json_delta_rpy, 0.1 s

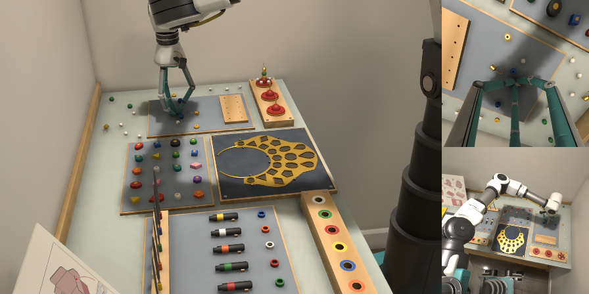R -444 -538 20, 0 0 -100, -26 -96 0, 6, tips 0 -8 199, 9 4 200, -9 4 200. Base. Camera 787 -716 658, -83 21 -53, 27 96 -4

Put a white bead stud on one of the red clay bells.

{"arm": {"grip": 0.00}}
